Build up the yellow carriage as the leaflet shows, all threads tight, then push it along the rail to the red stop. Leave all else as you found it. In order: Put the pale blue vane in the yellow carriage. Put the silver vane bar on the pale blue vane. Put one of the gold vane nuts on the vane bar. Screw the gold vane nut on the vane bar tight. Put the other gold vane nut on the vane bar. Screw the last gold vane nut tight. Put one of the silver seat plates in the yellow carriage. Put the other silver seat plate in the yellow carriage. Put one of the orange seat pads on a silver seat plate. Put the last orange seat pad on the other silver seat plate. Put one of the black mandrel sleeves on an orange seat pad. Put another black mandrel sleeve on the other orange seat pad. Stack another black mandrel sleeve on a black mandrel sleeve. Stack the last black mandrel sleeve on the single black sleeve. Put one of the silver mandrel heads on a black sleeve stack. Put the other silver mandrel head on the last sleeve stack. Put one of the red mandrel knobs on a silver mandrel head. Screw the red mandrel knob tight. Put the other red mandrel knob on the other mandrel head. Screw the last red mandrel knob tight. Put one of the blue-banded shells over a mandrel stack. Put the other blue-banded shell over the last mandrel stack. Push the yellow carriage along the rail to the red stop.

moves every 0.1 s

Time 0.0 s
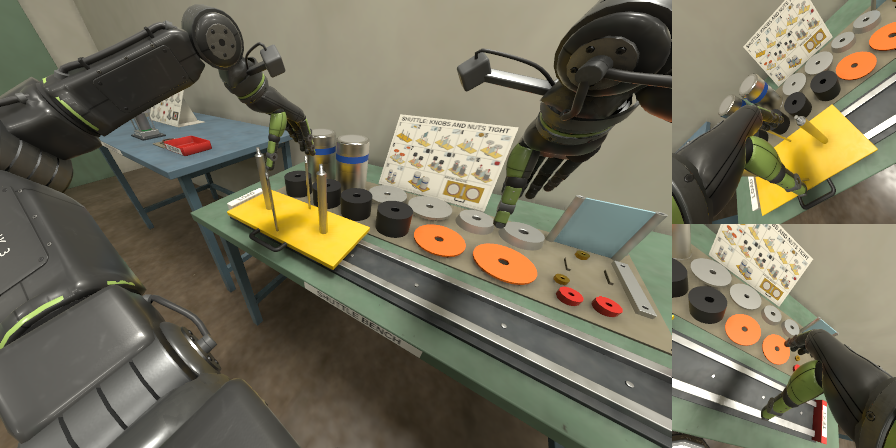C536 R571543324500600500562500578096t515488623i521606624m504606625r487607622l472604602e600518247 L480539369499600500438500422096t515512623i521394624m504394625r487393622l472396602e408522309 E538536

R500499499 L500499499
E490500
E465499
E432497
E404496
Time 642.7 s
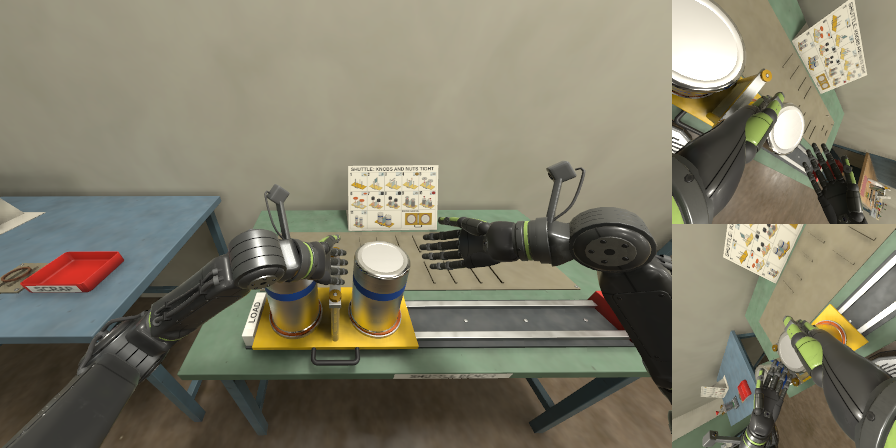C535 R545562333403505522518576563030t556604574i526643597m504653602r483645597l460623585e622591263 L517574334597513521523426437029t555396574i527357597m504346602r483355598l460376584e419594294 E500534

R499499499
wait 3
R498499499
hold
hold
R499499499
Rt507495503i500497504m500499502r500500501
Rt521473517i500489512m501490509r500483514l500495505
Rt518443535i498473522m501478517r503438523l504467519
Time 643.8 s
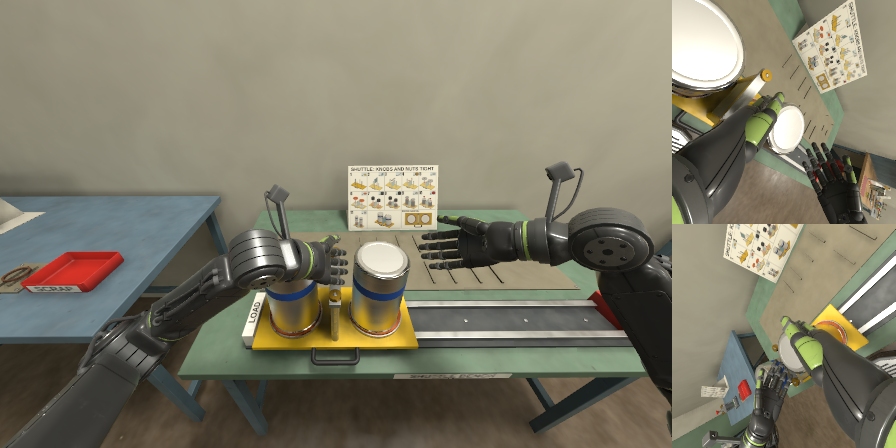C535 R544562333403505522518576563033t563598578i526640601m504651604r483643600l460622586e622591263 L517574334597513521523426437029t555396574i527357597m504346602r483355598l460376584e419594294 E500534

Rt489417545i498471521m502462520r506403495l514429507
Rt443408534m501463514r507416458l518424476
Rt447437518i499485507m501475507r503455447l511449458
Rt460467503
Rt484487497r501499490l504499486
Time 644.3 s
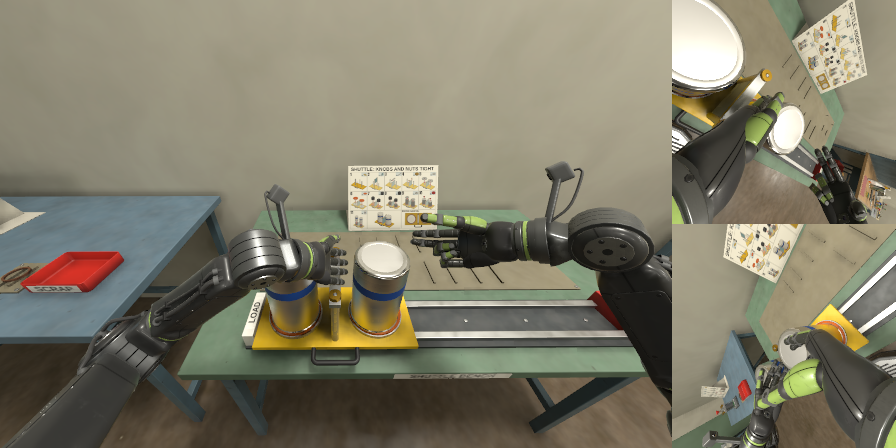C535 R544562333403505522518576563096t523494625i524607624m506607625r490541569l477539564e622591263 L517574334597513521523426437029t555396574i527357597m504346602r483355598l460376584e419594294 E500534

Rm500499500r500500497
Rr500500499
hold
hold
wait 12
R496499500502499497500t500509501i500492501m500494500 L499488499
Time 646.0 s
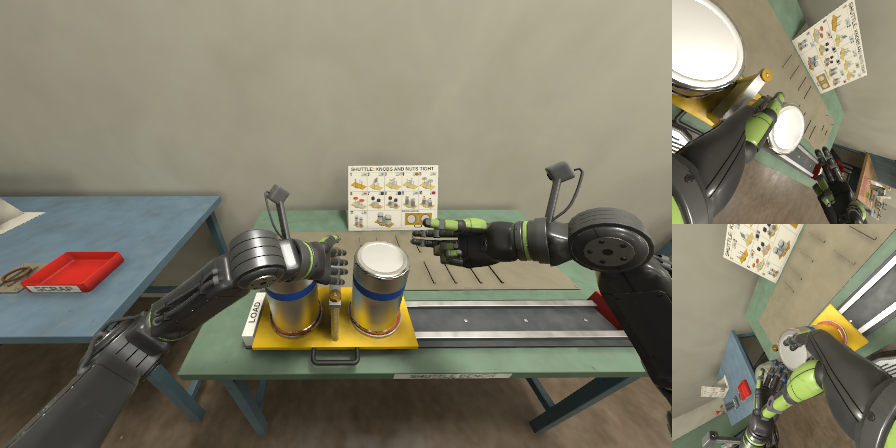C535 R544562333403505522518575563096t515488623i524606624m506606625r490540566l479538560e622591263 L517573334597513521523426437029t555396574i527357597m504346602r482355598l460376584e419594294 E500534

R492500501503498493500t500515501i500484501m500488500 L499476499
R488501502504497490500i500485501m500488500 L498465500e505475515
R486501503506496488500i500487500m500488500 L496462500501502501500
R484501504507495486500t500508500i500487500m500488500 L488471500504505503500
R483501504507495485500t500511499i500488500m500488500 L479484501506508505500
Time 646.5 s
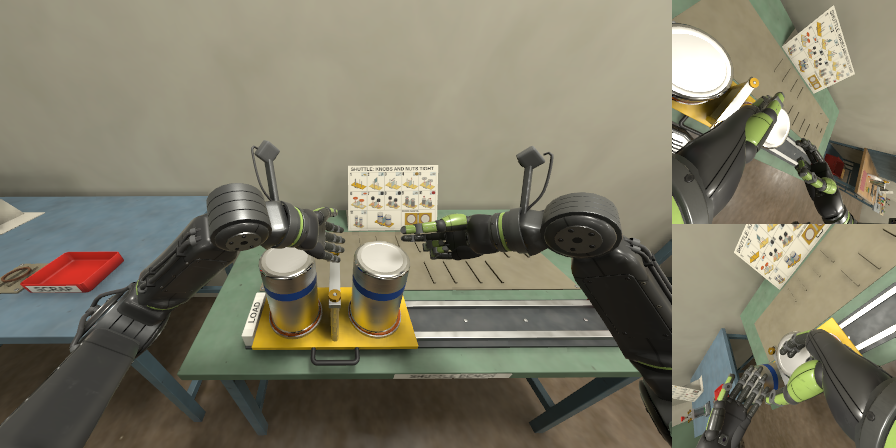C535 R538564335404525516528563572063t515507626i524583625m506587625r490540566l479538560e619588271 L514557334597515516522429433029t555396574i527357597m504346602r482355598l460376584e419583299 E500534

R482501503508496485500t499500498i500488500m500488500 L472494503508511507500
R481501503508496485500t500508499i500488500m500488500 L469500503510513508500
R482501503507496484500t500509500i500495500m500488500 L469502502510513508500
R483501503507496484500i500495500m500490500 L469502502510513508500
R482501503508495485500t500511500m500495500 L469503503510513508500
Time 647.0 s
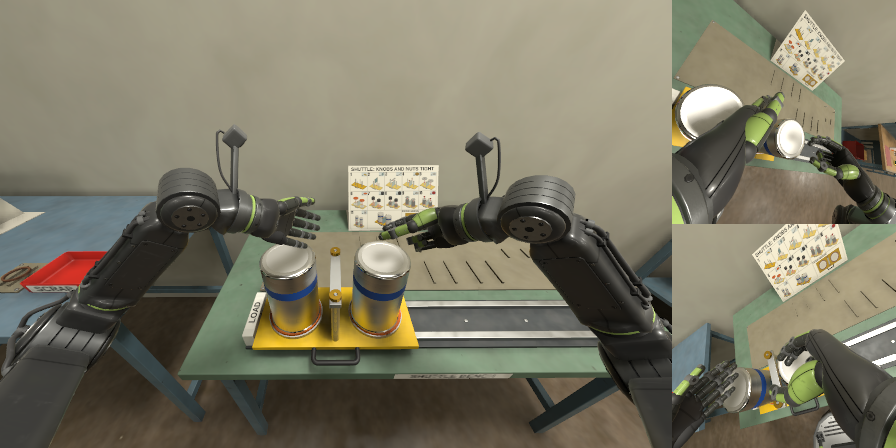C535 R529566338414550513537542583037t515519625i524570625m506570625r490540566l479538560e613582283 L498558335596529497514445418029t555396574i527357597m504346602r482355598l460376584e405581292 E500534

R482502503507495485500t500502500i500497500l500501499 L470502503510513508500
R483502503507496484500t501514497i499491498m500493498r500500498l500501498 L470502503510513508500
R483502503508496484500t500504499i500498499m500498499r500500499l500500499 L470502502510513508500
R482502503508495485500t501516497i499494499m500493498r500500498l501500498 L471502502510513508500
R482502503507495485500t499497501i501504501m500503501r500500501l501500501 L471502502510513508500
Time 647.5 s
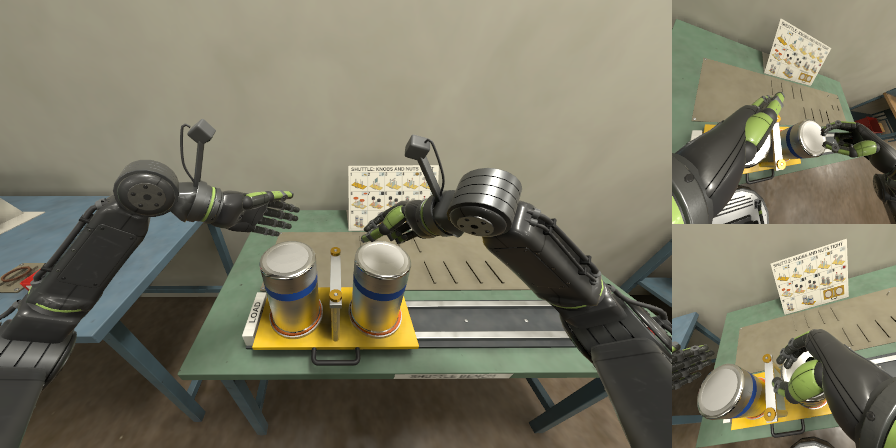C535 R520568340431571514538518591017t516532623i523564624m506564624r490540565l479539558e604576293 L481560336587545480499462407029t555396574i527357597m504346602r482355598l460376584e396579284 E500534

R483502503507496485500 L471503502509513509500
R483502502508495485500l500500501 L471502502509513509500
R482502502508495485500 L472502502510513508500
R483503503507496485500 L472502502510513508500
R483503503507496485500 L471502502510513509500
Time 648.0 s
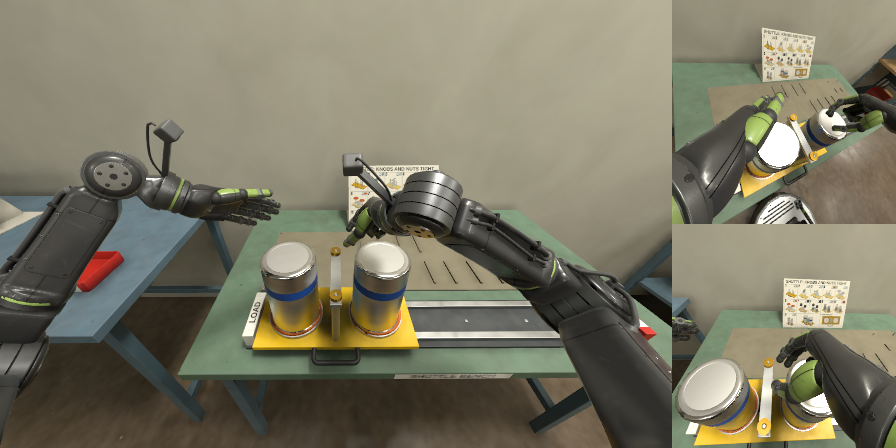C535 R511571343452586520532495595027t515526624i524568625m506568625r490540566l479539559e593570301 L464562337572562470480477405029t555396574i527357597m504346602r482355598l460376584e391577280 E500534

R483503502508495485500 L472502501510513509500
R483503502508495485500 L473502501510513508500
R483503502508496485500 L473502501510513508500
R483503502507495485500 L472502501510513509500
R483503502507495485500 L472502501510513509500
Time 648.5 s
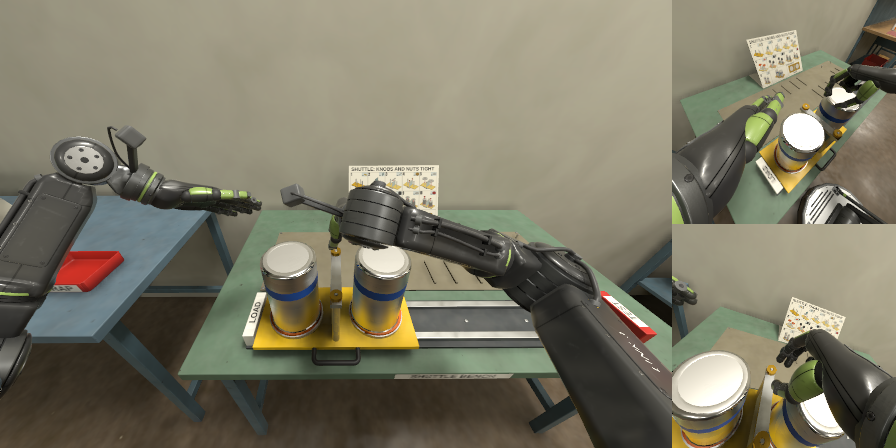C535 R502573345476593530518474595027t515526624i524568625m506568625r490540566l479539559e582563307 L447565338553578467459490409029t555396574i527357597m504346602r482355598l460376584e389574279 E500534

R483503502508496485500 L473501501510513509500
R484504502508496485500 L473501501510513509500
R486503502506496487500 L473502500509513508500
R488502501505496489500 L473503500509513508500
R491502501505497491500e489490503 L473502500510513509500
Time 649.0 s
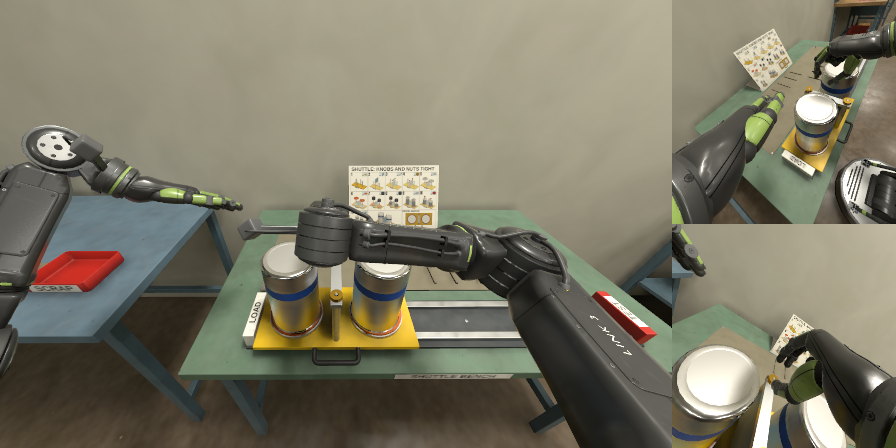C535 R495576347497592540502460592027t515526624i524568625m506568625r490540566l479539559e571558309 L431567339533590472438498421029t555396574i527357597m504346602r482355598l460376584e388571278 E500534

R494501500504498494500 L474502500510513509500
R498500499 L476502500509511508500
L479501500507510506500
R501499499 L484501499505508505500e497494497
L490500499504505504500e496493496
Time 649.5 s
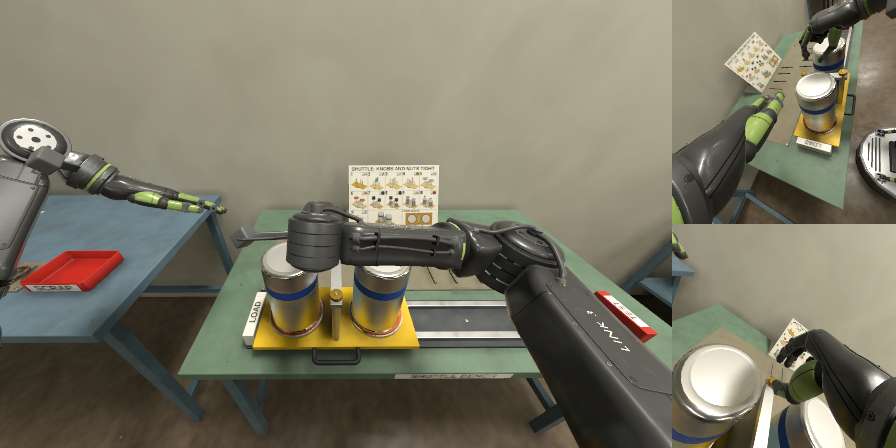C535 R494576347500591542500458591027t515526624i524568625m506568625r490540566l479539559e569555310 L419569339517597480425499434029t555396574i527357597m504346602r482355598l460376584e387568277 E500534

L495499499503503502500
hold
hold
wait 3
R503499499 L503499499
L504499499
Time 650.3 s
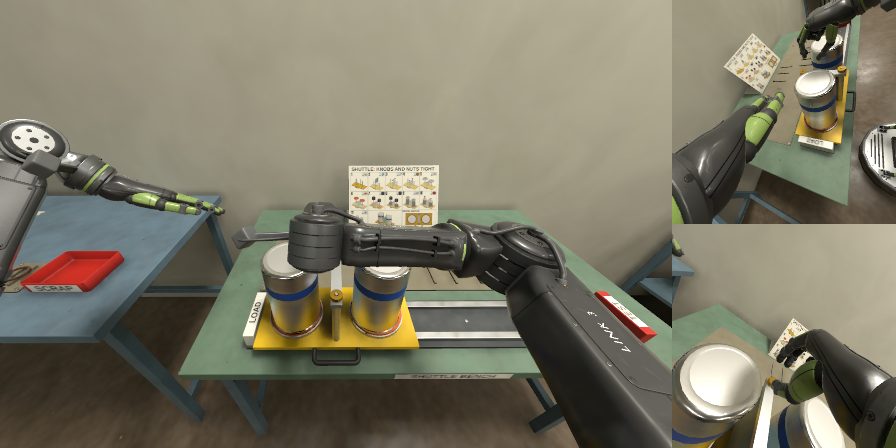C535 R494576347500591542500458591027t515526624i524568625m506568625r490540566l479539559e570556310 L418569339516597481424500435029t555396574i527357597m504346602r482355598l460376584e386567277 E500534

hold
hold
hold
B498499500
B489495500
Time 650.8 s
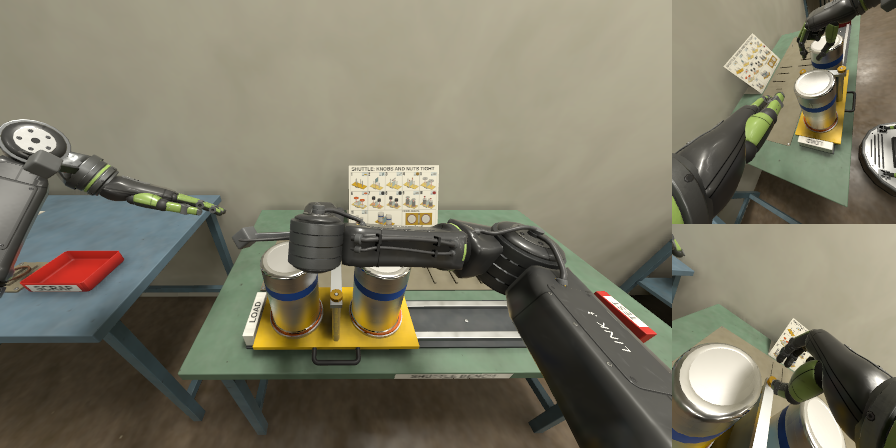C535 R494576347500591542500458591027t515526624i524568625m506568625r490540566l479539559e570556309 L418569339516597481424500435029t555396574i527357597m504346602r482355598l460376584e386567276 E500534

R502498497 B475490500
B462484500
B453480500
B449479500
L501499500 B451479499
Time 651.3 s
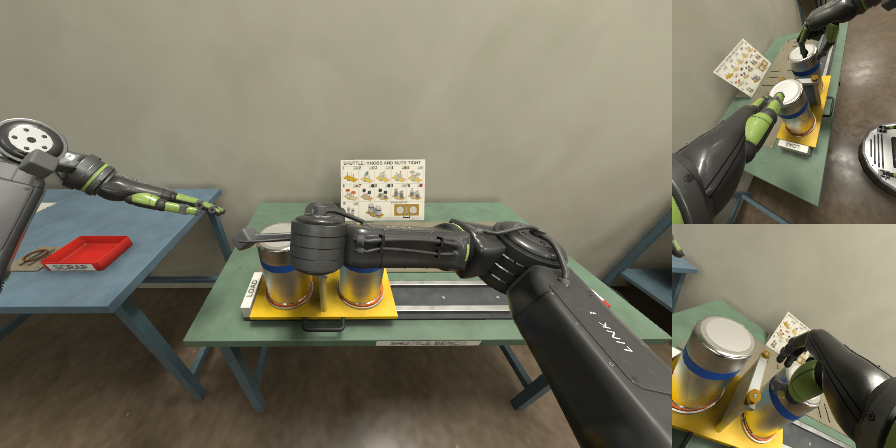C534 R494575347500590543500457590027t515526624i524568625m506568625r490540566l479539559e569555313 L418568339515597482424500435029t555396574i527357597m504346602r482355598l460376584e384568280 E500534

B457481499
B466486500
B479492500
hold
hold
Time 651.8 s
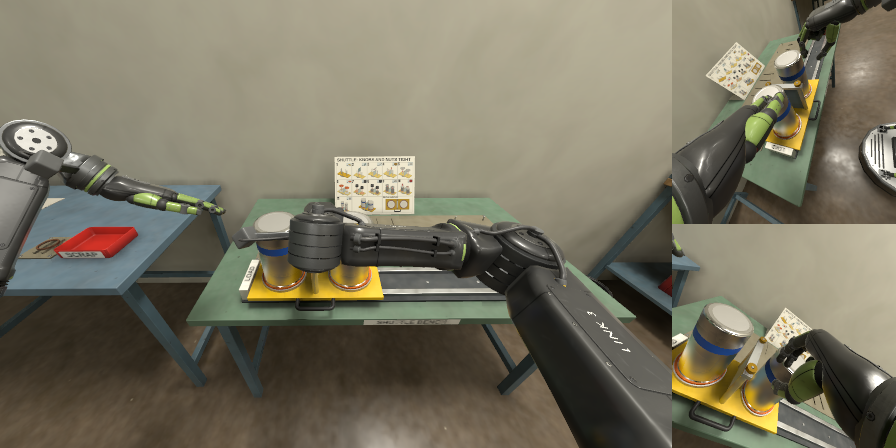C534 R494576348500591542500458591027t515526624i524568625m506568625r490540566l479539559e569556311 L418569340516597482424500435029t555396574i527357597m504346602r482355598l460376584e386568278 E500534

hold
hold
hold
hold
hold
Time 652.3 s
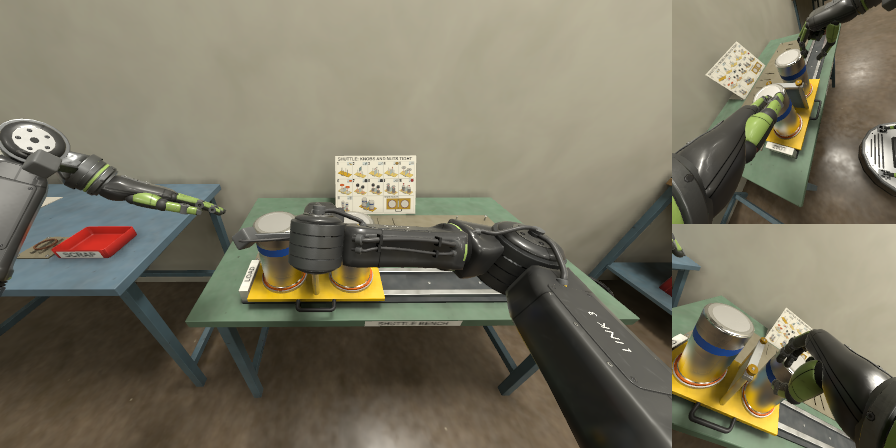C535 R494576347500591542500458591027t515526624i524568625m506568625r490540566l479539559e570556310 L418569339516597482424500435029t555396574i527357597m504346602r482355598l460376584e386567277 E500534

hold
hold
hold
R501509498
R502519498
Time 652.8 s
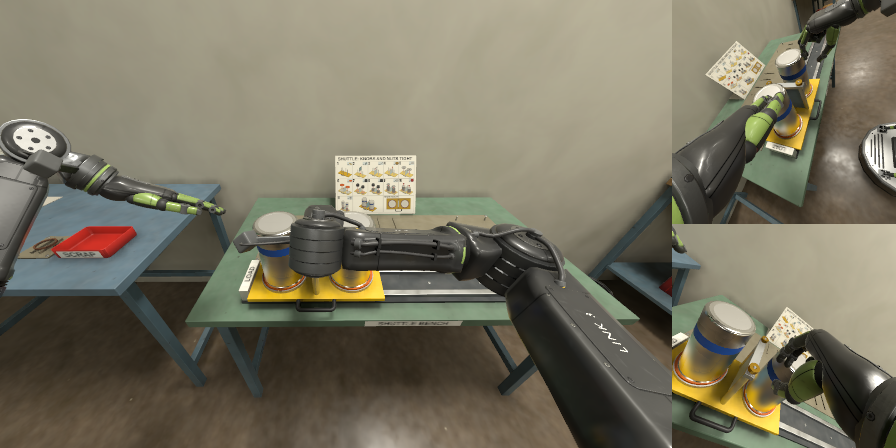C535 R494579347500591542500458591027t515526624i524568625m506568625r490540566l479539559e570557310 L418569339516597481424500435029t555396574i527357597m504346602r482355598l460376584e386567277 E500534

R502530499
R502537500
R501544500e503521498
R501547499
R501548499
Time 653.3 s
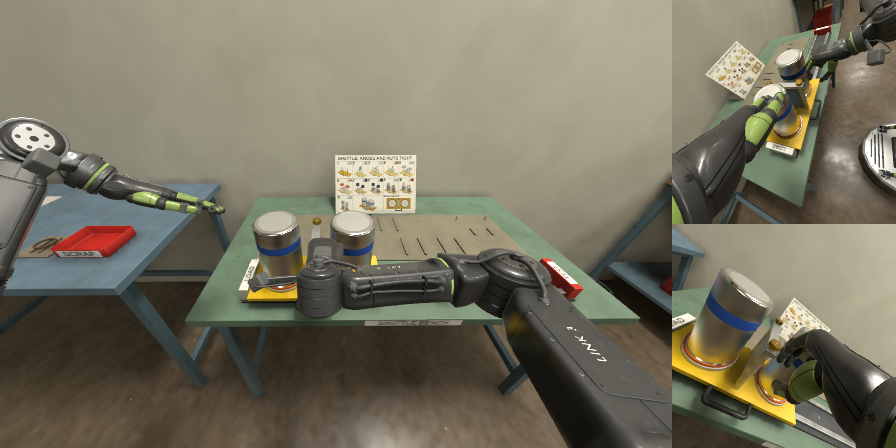C535 R494601347500591542500458591027t515526624i524568625m506568625r490540566l479539559e571568309 L418568339516597481424500435029t555396574i527357597m504346602r482355598l460376584e386567277 E500534

R501548499
R501549499e499524494
R501548499e498523493
R501542499e497519494
R501535499
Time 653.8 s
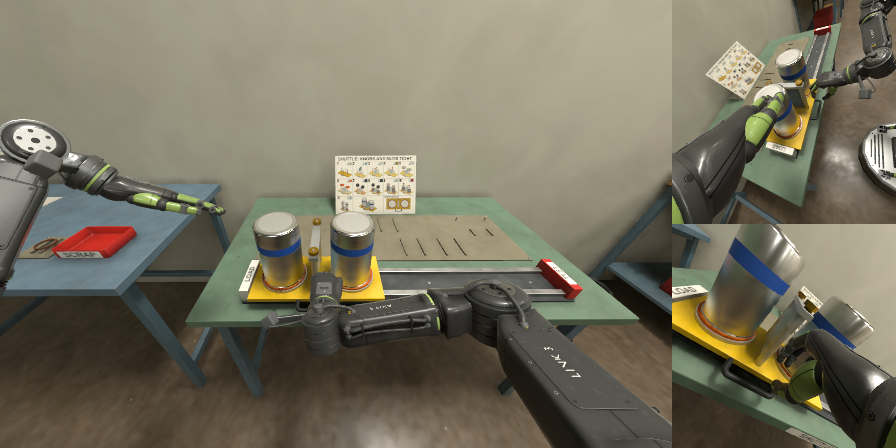C535 R494628347500591542499458591027t515526624i524568625m506568625r490540566l479539559e571582305 L418569339516597481424500435029t555396574i527357597m504346602r482355598l460376584e386567277 E500534

R501525499
R501518499
R501509499
hold
R501499499
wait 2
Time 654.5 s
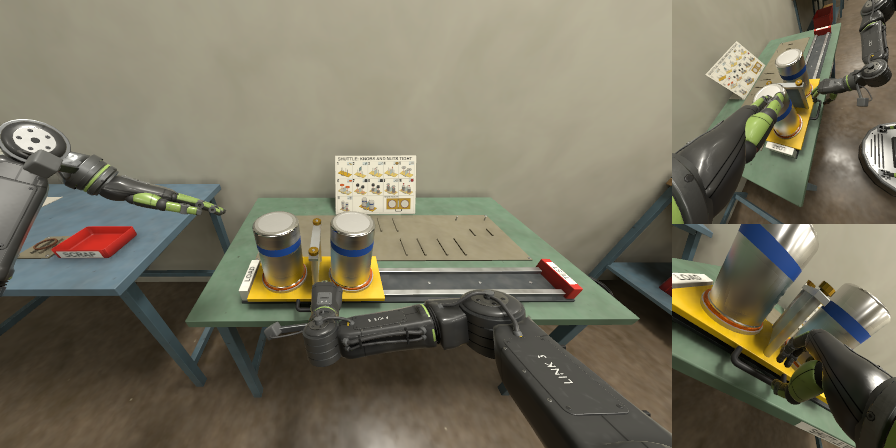C535 R494635347500591542499458591027t515526624i524568625m506568625r490540566l479539559e570586303 L418569339516597481424500435029t555396574i527357597m504346602r482355598l460376584e386567277 E500534

R501504500
R501512500
R501517499
R501517499501500500500
R501516499
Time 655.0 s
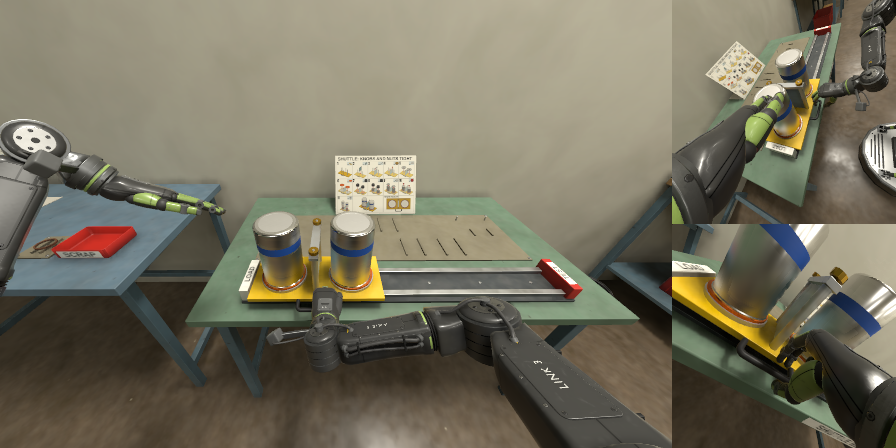C535 R494642347500591542499458591027t515526624i524568625m506568625r490540566l479539559e570590302 L418569340516597481424500435029t555396574i527357597m504346602r482355598l460376584e386567277 E500534

R501517499
R501516499
R501515499
R501510499
hold
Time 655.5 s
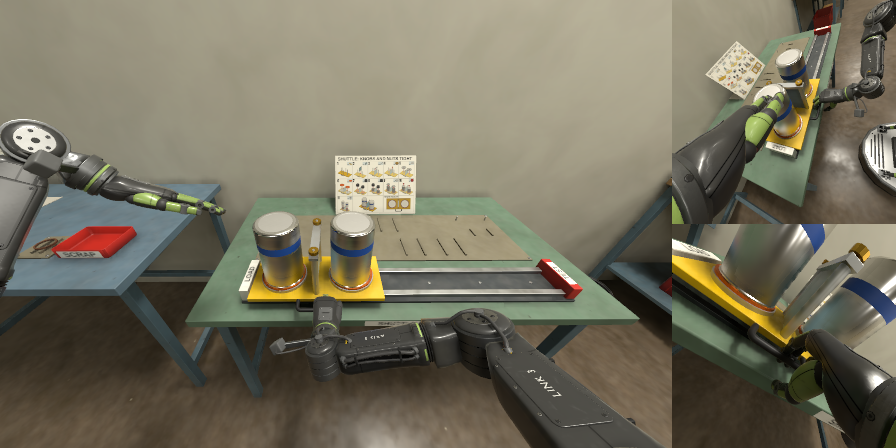C535 R495650347500590543499457590027t515526624i524568625m506568625r490540566l479539559e568595300 L418569340516597481424500435029t555396574i527357597m504346602r482355598l460376584e386567277 E500534

R501500499
hold
hold
Re501506496
Re503519488
Re504528481
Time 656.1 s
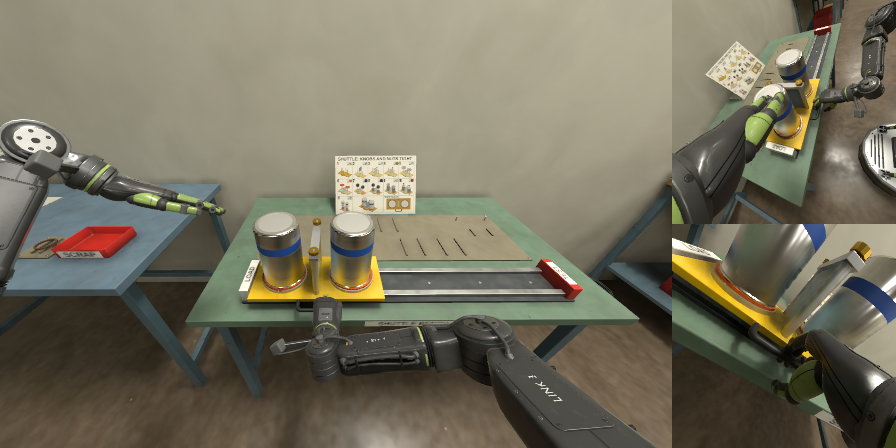C535 R495650347500591542499458591027t515526624i524568625m506568625r490540566l479539559e569599297 L418569340516597481424500435029t555396574i527357597m504346602r482355598l460376584e386567277 E500534

Re503531477
Re500530475
Re497529474
Re495527473
R502500499e492526471
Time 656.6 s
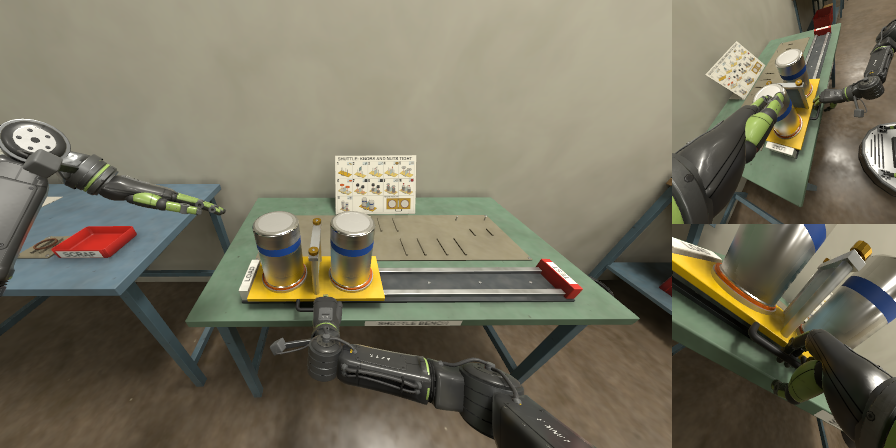C535 R494650347500591542499458591027t515526624i524568625m506568625r490540566l479539559e569614283 L418569340516597481424500435029t555396574i527357597m504346602r482355598l460376584e386567277 E500534

Re489524470
Re486523470
R502499500e486519472
R508499499e495511482
R513499499
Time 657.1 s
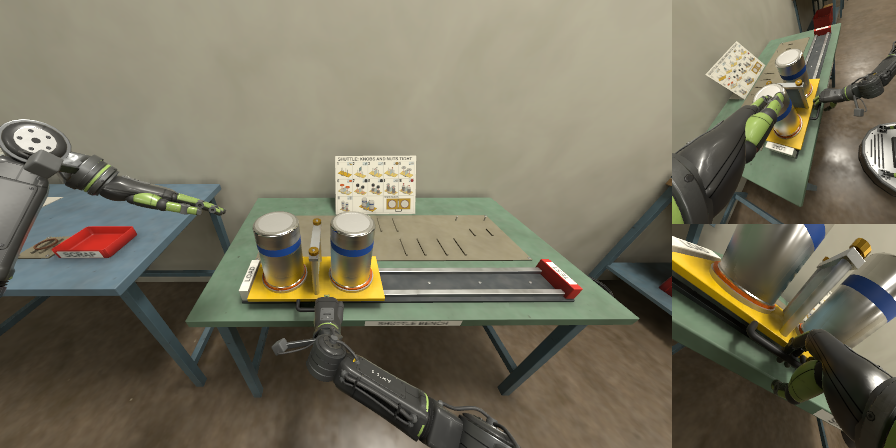C535 R496650347500591542499458591027t515526624i524568625m506568625r490540566l479539559e565625269 L418569340516597481424500435029t555396574i527357597m504346602r482355598l460376584e386567277 E500534

R517500500
R519499500
R529499500500502500500
R539499501m498499500
R552499502
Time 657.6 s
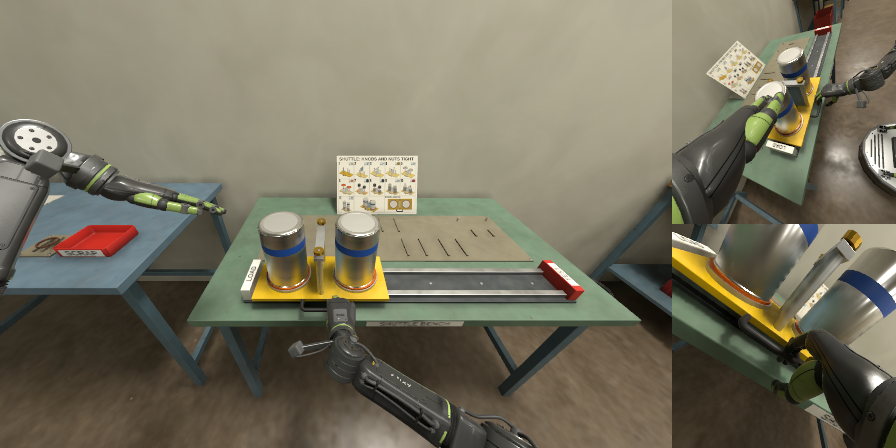C535 R505650346498591542496458591029t515526624i524568625m511571626r490540566l479539559e575625266 L419569340516597481424500435029t555396574i527357597m504346602r482355598l460376584e388567277 E500534

R559499502e541493492
R558499502i499500500m495497499e541490492
R552499501m496497499e537489489
R546499500m496498499e535488488
R544499500m497498500e534486488
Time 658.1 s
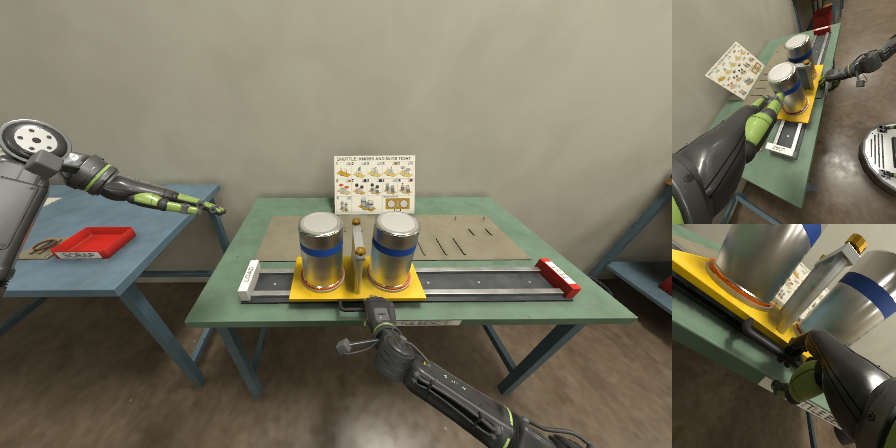C535 R531650347500591542499458591028t515525624i523568625m505568625r490540566l479539559e595620261 L418569340515597481424500435029t555396574i527357597m504346602r482355598l460376584e386567277 E500534

R545499499e534484487
R548499499m499499500e534482486
R551499500m499499500e533480486
R552500500e531478486
R552500500m499499500
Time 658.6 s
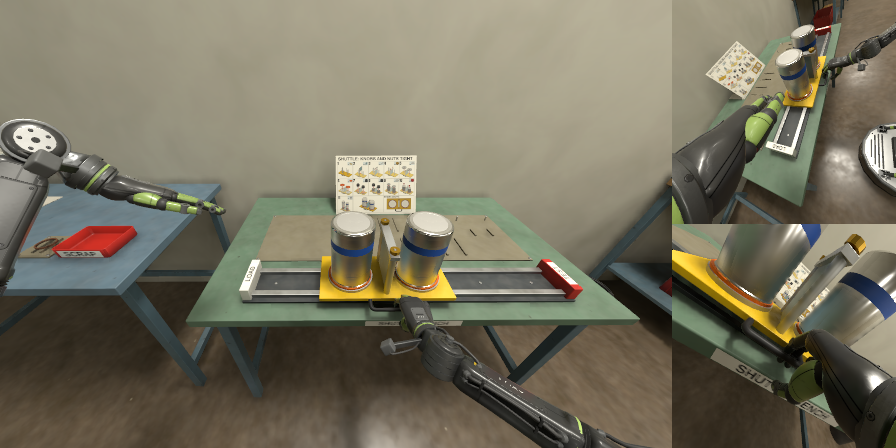C535 R555650347499591542498458591028t515525624i523568625m505568625r490540566l479539559e613610253 L418569340516597481424500435029t555396574i527357597m504346602r482355598l460376584e386567277 E500534

R551499500
R549499500m500499499
R548499499
R549499499
R549499500501501500500e518475489
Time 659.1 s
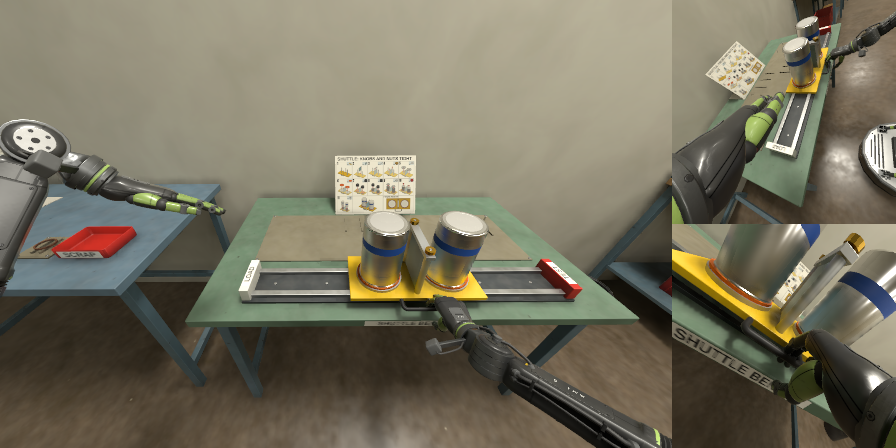C535 R579650348499591542498458591028t515525624i523568625m506568625r490540566l479539559e625598246 L418569340516597481424500435029t555396574i527357597m504346602r482355598l460376584e386567277 E500534

R551499500m499500500
R551499499
R551499499
R551499500
R550499500
